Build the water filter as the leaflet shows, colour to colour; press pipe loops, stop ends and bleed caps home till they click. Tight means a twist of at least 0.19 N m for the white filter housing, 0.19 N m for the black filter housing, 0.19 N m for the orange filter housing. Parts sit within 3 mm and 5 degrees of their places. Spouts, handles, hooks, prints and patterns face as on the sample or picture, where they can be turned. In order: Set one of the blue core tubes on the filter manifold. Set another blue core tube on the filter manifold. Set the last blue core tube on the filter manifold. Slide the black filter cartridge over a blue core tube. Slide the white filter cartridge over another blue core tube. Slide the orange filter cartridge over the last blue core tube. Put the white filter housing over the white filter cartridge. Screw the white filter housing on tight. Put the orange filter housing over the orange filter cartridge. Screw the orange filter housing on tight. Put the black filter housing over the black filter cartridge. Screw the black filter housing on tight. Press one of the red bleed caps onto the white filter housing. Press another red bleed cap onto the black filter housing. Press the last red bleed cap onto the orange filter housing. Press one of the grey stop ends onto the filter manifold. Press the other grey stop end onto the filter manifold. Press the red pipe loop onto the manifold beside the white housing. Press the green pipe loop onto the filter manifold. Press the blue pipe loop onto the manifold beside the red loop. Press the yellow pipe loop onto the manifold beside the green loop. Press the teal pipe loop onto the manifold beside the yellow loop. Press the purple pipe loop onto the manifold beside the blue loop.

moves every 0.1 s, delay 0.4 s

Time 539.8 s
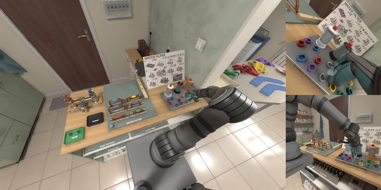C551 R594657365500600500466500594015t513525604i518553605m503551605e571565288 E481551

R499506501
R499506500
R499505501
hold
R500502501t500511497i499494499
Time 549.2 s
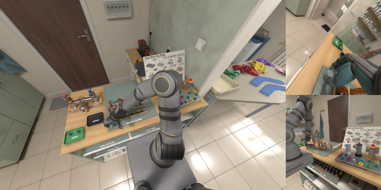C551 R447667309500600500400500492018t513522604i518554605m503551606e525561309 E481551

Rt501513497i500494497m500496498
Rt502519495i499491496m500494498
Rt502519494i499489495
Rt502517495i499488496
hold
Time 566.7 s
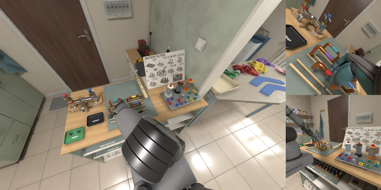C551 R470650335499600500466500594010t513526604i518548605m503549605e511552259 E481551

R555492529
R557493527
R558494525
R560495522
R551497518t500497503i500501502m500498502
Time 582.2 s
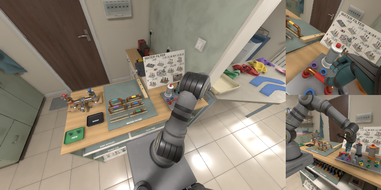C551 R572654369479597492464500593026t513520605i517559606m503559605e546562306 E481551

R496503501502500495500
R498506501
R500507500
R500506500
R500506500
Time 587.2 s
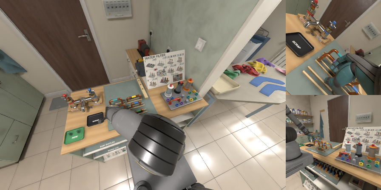C551 R456649325501600501466500594027t513520605i517559606m503559605e511552259 E481551

R502500501
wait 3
B500499500
B500492500
B500478500
B500462500
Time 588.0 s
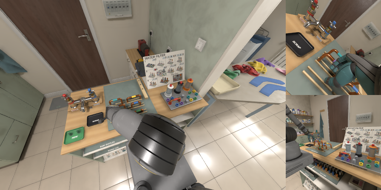C551 R456649325500600500466500594027t513520605i517559606m503559605e511552259 E481551

B500449500
B500442500
B500441501
B500446501
B500455500
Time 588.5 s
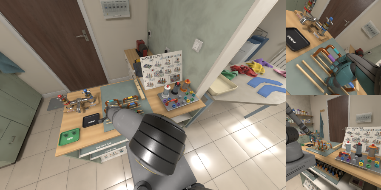C551 R457649325500600500466500594027t513520605i517559606m503559605e509552258 E481551

B500469500
B500485500
hold
hold
hold
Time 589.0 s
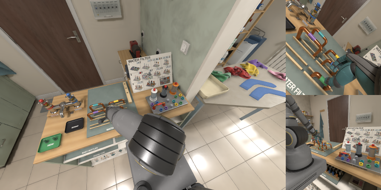C551 R456649325500600500466500594027t513520605i517559606m503559605e508552258 E481551

hold
R502508502
R501516502
R502520503
R501518502
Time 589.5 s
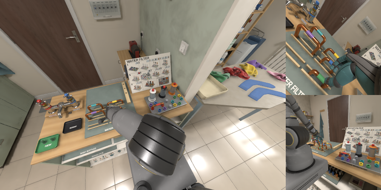C551 R456649325500600500466500594027t513520605i517559606m503559605e511552259 E481551

R502511502499501501500
R501505501
hold
hold
R500504501500499500500
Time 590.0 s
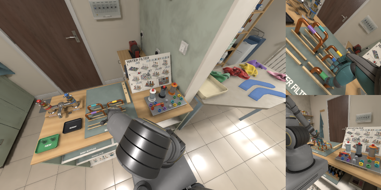C551 R456656325500600500466500594027t513520605i517559606m503559605e505555258 E481551

R500508501
R501511501
R501511501
R501510501
R500509501
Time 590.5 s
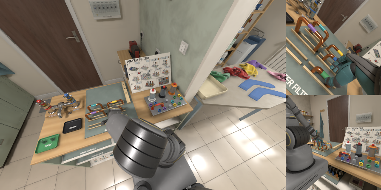C551 R456658325500600500466500594027t513520605i517559606m503559605e503556258 E481551

hold
R501502501
hold
hold
Rt500506500i500493500m500495500
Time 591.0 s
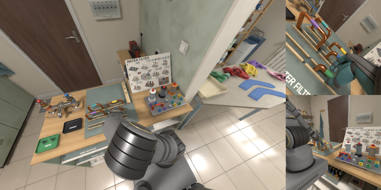C551 R456662326500600500466500594027t513520605i517559606m503559605e498558257 E481551

hold
Rt500506500i500493500m500495500
Rt500505500i500493500m500495500
Rt500505500i500493500m500495500
Rt500501500i500497499m500495500
Rm500494500
Rm500496500
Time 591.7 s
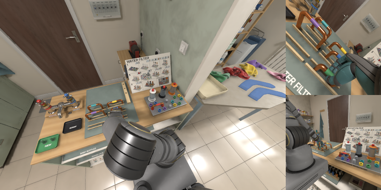C551 R456663326500600500466500594015t513525605i517552606m503554605e498559257 E481551

Rt501509498i500493498m500499499
Rt501514496i500490498m501499498
Rt502518495i499489497m501498498
Rt501516495m500497498
Ri499488496m500496498
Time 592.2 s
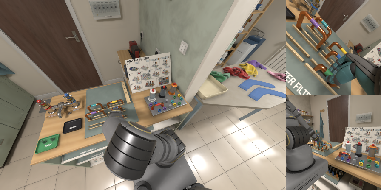C551 R456663326500600500466500594012t512524605i518549606m503549606e498559257 E481551

hold
hold
hold
R500500500500500499500
hold
hold
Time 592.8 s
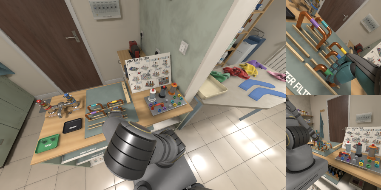C551 R456663326500600500466500594010t512527605i518549607m504550605e498559257 E481551

R501498501
R501492501500501500500
R501481501500503500500
R506468502500507501500
R514456505500512501500
R526453510500516500500
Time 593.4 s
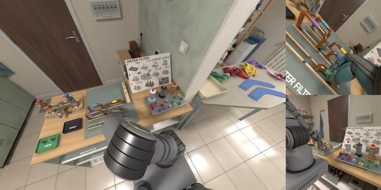C551 R456662326501600500466500594009t513527605i518549607m504549605e498559257 E481551

R538458514500519499500
R547467517500520499500t503515495
R553475518500520500500
R556481520500519500500
R559487520500519500500
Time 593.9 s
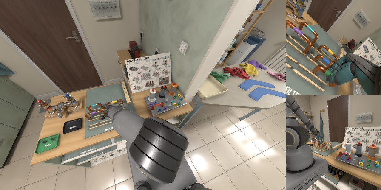C551 R462646328500600500482500598009t512527605i518548606m504550605e511552257 E481551

R559491521501520500500
R559495521501520500500
R560498522500520499500
R560500522500519499500
R560503522500520499500
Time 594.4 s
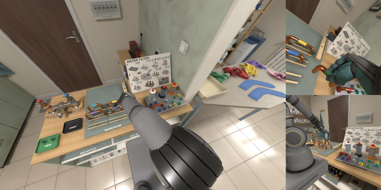C551 R489636337499600500515501599009t512527605i518548606m504550605e521552250 E481551

R559504521501520499500
R559506521501520499500
R559507521501519499500
R559508521500519500500
R558509522500519500500t504515495m500497499
